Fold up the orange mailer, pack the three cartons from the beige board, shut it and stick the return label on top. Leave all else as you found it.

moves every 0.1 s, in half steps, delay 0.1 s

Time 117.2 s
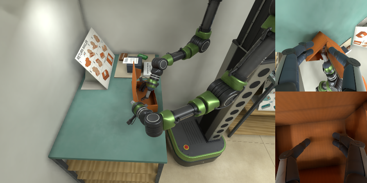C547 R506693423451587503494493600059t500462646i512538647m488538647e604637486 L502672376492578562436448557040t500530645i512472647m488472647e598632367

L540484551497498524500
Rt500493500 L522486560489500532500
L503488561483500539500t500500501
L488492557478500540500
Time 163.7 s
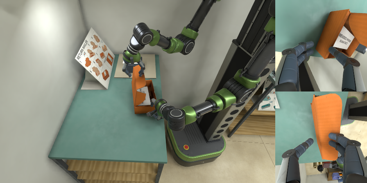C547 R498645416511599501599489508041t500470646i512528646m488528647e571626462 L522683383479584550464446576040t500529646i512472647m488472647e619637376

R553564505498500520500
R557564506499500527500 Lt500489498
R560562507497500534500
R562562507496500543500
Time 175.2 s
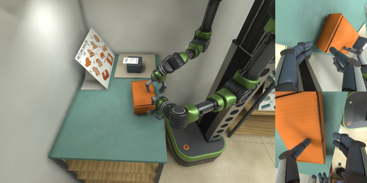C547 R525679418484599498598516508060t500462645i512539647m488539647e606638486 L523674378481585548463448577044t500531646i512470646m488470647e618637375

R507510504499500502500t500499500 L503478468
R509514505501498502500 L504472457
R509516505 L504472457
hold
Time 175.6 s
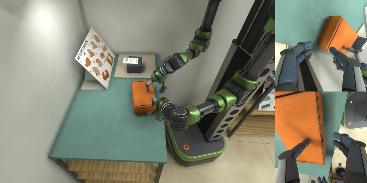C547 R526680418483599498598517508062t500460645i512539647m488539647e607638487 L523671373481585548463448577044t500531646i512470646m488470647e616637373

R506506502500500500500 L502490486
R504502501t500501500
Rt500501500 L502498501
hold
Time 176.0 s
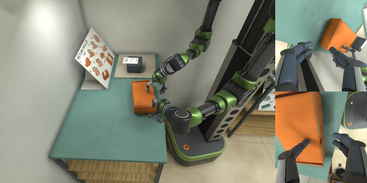C547 R526681418482598499598518509063t500459645i512539647m488539647e608638487 L523670370481585548463448577044t500531646i512470646m488470647e615636373

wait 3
Rt500502500 L499498502
hold
hold
L501498502
hold
hold
R501480502t500499500i500503500m500502500
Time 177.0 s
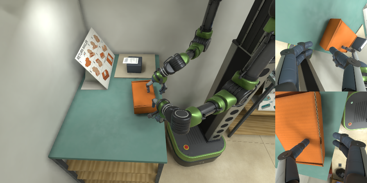C547 R526681418482598499598518509063t500459645i512539647m488539647e608638487 L523669370481585548463448577044t500531646i512470646m488470647e615636373

R498458506501502498500t500505500i500496500m500496500
R479446529505508489500t500512500i500488500m500488500
R456450560510514480500i500488500
R430462594513522468500t500512500i500488500m500488500
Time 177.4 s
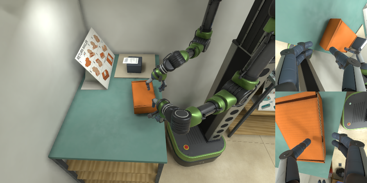C547 R524675422487599501599513505046t500468646i512531647m488531647e605637485 L523669370481585548463448577044t500531646i512470646m488470647e615636373

R413470617513524462500t500503499i500497499m500497499
R405474631511526460500t500511497i500492498m500492498
R403476637508524458500t500502500i500499500m500498500
R403476639505522460500t500510498i500493499m500492499
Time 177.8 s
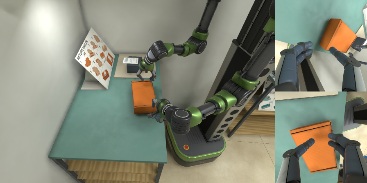C547 R510670441509599507599491492030t500477644i512524645m488524646e593636479 L523669370481585548463448577044t500531646i512470646m488470647e615636373

R403476639503522461500t500498502i500499501m500499501
R402476641498520464500t500504499i500496499m500496499
R400478640495520465500t500496502i500501501m500502501
R402478641491518464500
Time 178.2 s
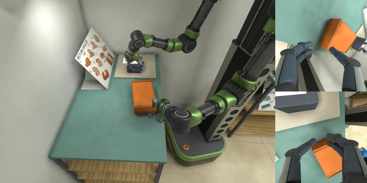C547 R494667464531595504593470481025t500479644i512522646m488521646e574631480 L523669370481585548463448577044t500531646i512470646m488470647e615636373

R402478641489518466500t500497501
R402478641485518467500
R405478637480518467500
R414478629477518471500
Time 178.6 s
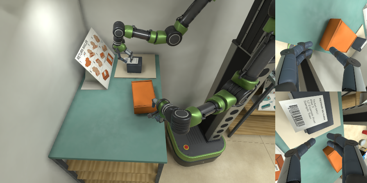C547 R478664485550587493583450475030t500476645i512523647m488523647e551618487 L523669370481585548463448577044t500531646i512470646m488470647e615636373

R427482612478516475500
R454486576484512483500
R478492542
hold
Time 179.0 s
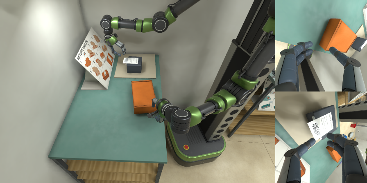C547 R469661500559579480575438475030t500476645i512523647m488523647e536603497 L523669371481586548463448577044t500531646i512470646m488470647e615636373

hold
hold
hold
R505522497
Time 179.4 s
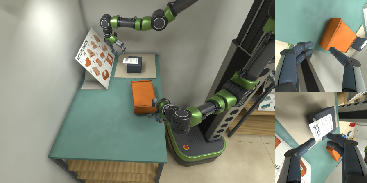C547 R469661500558579480575438475030t500476645i512523647m488523647e535602497 L523669370481585548463448577044t500531646i512470646m488470647e615636373

R509546498
R513566497
R515570498
R520560495
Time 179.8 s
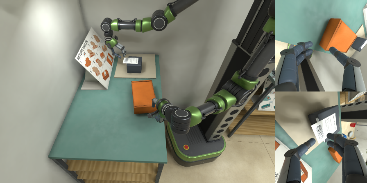C547 R470670500559578480574438475030t500476645i512523647m488523647e536602497 L523669370481586548463448577044t500531646i512470646m488470647e615636373

R528546496
R537528496
R543510495500502500500
R534494497
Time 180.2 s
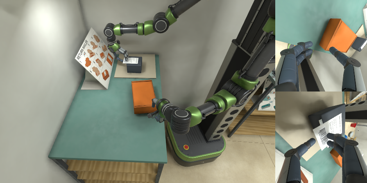C547 R474676499558579480575438475030t500476645i512523647m488523647e540608497 L523669370481586548463448577044t500531646i512470646m488470647e615636373

R523482498
R511474499
R506474500500500500500t500504500i500496500m500495500
R502480501t500505500i500495500
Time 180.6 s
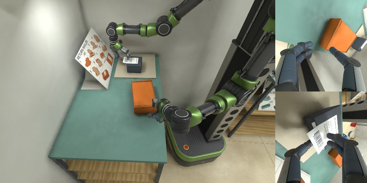C547 R477673499558579480574438474029t500477645i512523647m488523647e544611496 L523669370481585548463448577044t500531646i512470646m488470647e615636373

R499490502t500505500i500495500m500494500
Rt500505500i500495500m500494500
R497500503t500505500i500495500m500495500
Rt500505500i500495500m500494500
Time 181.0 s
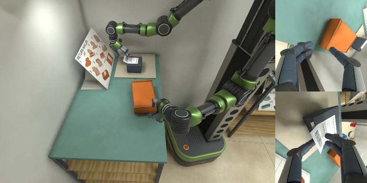C547 R477672499558579480574438474016t500483645i512517647m488516647e543611496 L523669370481586548463448577044t500531646i512470646m488470647e615636373

R497502503t500505500i500495500m500494500
Rt500505500i500495500m500494500
R499502502t500505500i500495500m500494500
R499502502t500505500i500495500m500494500
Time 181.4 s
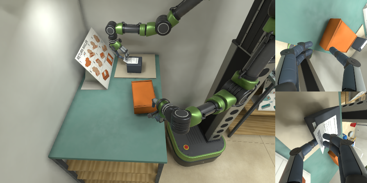C547 R476673500558579480574438474005t500489646i512511647m488509647e542610497 L523669370481586548463448577044t500531646i512470646m488470647e615636373

R499502502t500505500i500495500m500495500
R499502504t500505500i500495500m500499499
R499502504t500503498i500499499m500496498
Rt500506496i500497498m500492496
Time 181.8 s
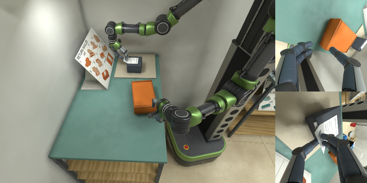C547 R475673500559578480574438474000t500491646i512507647m488510648e541609497 L523669370481585548463448577044t500531646i512470646m488470647e615636373

Rt500509495i500494497m500488495
Rt500510495i500494497m500488495
hold
R499498502m500488495
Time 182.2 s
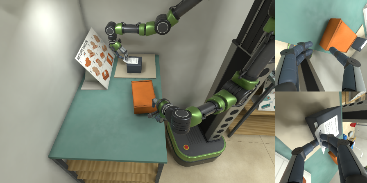C547 R475673500559578479574438475000t500492645i512506646m488509647e541609497 L523669370481585548463448577044t500531646i512470646m488470647e615636373

hold
R506488502501500502500
R521470500502500507500
R534454499504500509500
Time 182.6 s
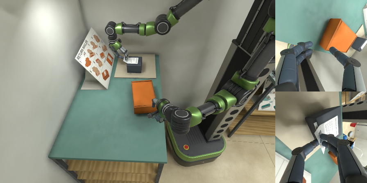C547 R476672500558579480575439474000t500493644i512505645m488508647e543610497 L523669370481585548463448577044t500531646i512470646m488470647e615636373

R544444498504500509500
R551440498504500509500
R553438496504500509500
R553440496504500509500
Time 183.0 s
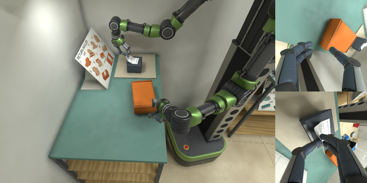C547 R483663500553583481578444473000t500494644i512506646m488505646e552619495 L523669370481585548463448577044t500531646i512470646m488470647e615636373

R549438495504500509500
R547438495504500507500t500507497i500493497m500493497
R545436494502500507500
R538436496500504506500
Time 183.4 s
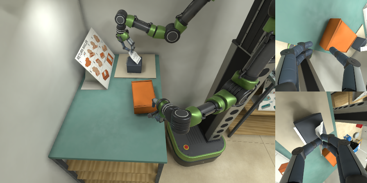C547 R490654499548586483581449472000t500494644i512507646m488505646e559623494 L523669370481585548463448577044t500531646i512470646m488470647e615636373

R528436497500510506500
R519444499498526508500
R511460497495546509500
R510474493492562512500
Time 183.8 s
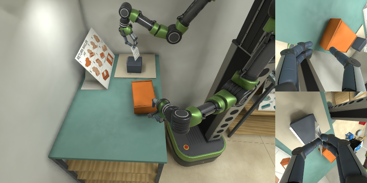C547 R493645498542588477580452463000t500494644i512507646m488505646e561625495 L523669370481585548463448577044t500531646i512470646m488470647e615636373

R510484486491570516500
R512488480489572518500
R514492473488574520500
R515494463486574519500
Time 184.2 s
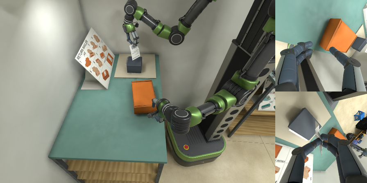C547 R494643495521589460564456437000t500494644i512507646m488505646e568628495 L523669370481586548463448577044t500531646i512470646m488470647e615636373

R517496455482574518500
R518498445481572515500
R519500439479570515500
R519502433480568513500
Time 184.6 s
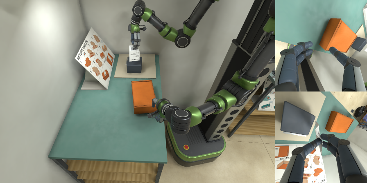C547 R496642487494585449539455420000t500494644i512507646m488505646e579633492 L523669370481586548463448577044t500531646i512470646m488470647e615636373

R521502427478566512500
R522504421476562510500
R523508417477560508500
R522510415477556506500i500492496
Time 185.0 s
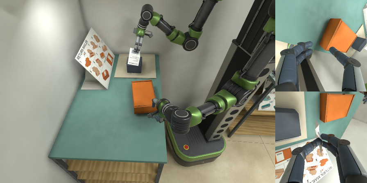C547 R498643474469578445512446417000t500494644i512507646m488505646e591636489 L523669370481585548463448577044t500531646i512470646m488470647e615636373

R523510411478554504500
R522512408479550502500
R522514408479550502500
R521514410479548500500
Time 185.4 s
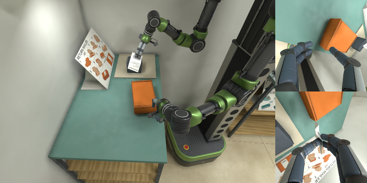C547 R501645459452571448490437423000t500494644i512506645m488505646e600637487 L523669370481585548463448577044t500531646i512470646m488470647e615636373

R523516411479546500500
R523516413481546501500 L492498512489504501500t500495500i500505500m500505500
R523518413482546499500 L476494535473512501500
R521516417482546499500 L457490558458522503500t500495500m500505500
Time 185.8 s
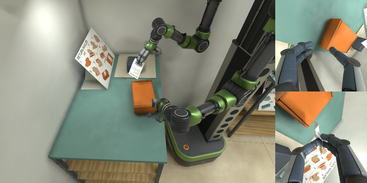C547 R504648445439566456472430435000t500494644i512506645m488505646e604637487 L522669372482588544465452580038t500528646i512473646m488472647e614636373

R518518420484546500500 L443488577449526504500t500496500i500504500m500505500
R517518424484546500500 L433488589446528506500t500494498i500504499m500505499
R516518430485548500500 L427486596446528508500t500498500i500502500m500502500
R517518434485550502500 L427488598444528507500t500495499i500503500m500504499
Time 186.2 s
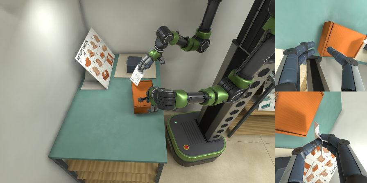C547 R506651433429562467456425451000t500494644i512506645m488505646e604637486 L511668384485597520479477595028t500523645i512477646m488477646e607635375

R517518440485552502500 L429488596443526509500t500502501i500500501m500500501
R515520448485554502500 L442488579452520509500
R512518456487558503500 L465490550m500499500
R510518463487560503500 L485494525t500501500
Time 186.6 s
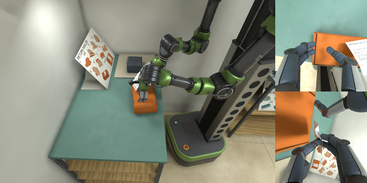C547 R508654424421560485446421472000t500494644i512506645m488505646e602637482 L501667397481598495491503600030t500524646i512477647m488477647e597633381

R508518471489564503500
R506514479491554504500
R505508489493536502500t500506498i500492496
hold
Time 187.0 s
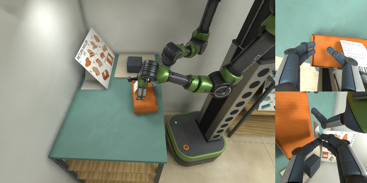C547 R508656420419558507442419493000t500493644i512506645m488505646e598636477 L501667397481598494492505600030t500524645i512477647m488478646e597632381

R501500502498506499500
hold
R501498502
hold
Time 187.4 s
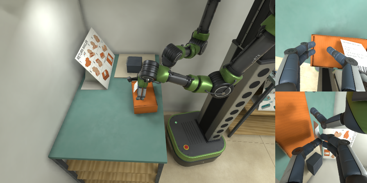C547 R508657421419558508441419495000t500493644i512506645m488505646e598636477 L501667398481598494492505600030t500524645i512477647m488478646e597632381

R504502501500492500500
R503506503502486501500
R505510504502480501500
R505512505502478501500
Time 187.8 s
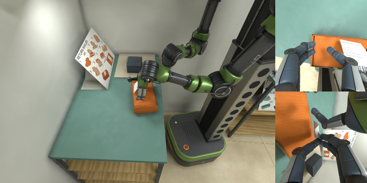C547 R509657421419558504442419491000t500493644i512506645m488505646e599636478 L501667397481598494492505600030t500524645i512477647m488478646e597632381

R503520503
R506526502500490500500
R520538502499498498500
R536546504497504495500
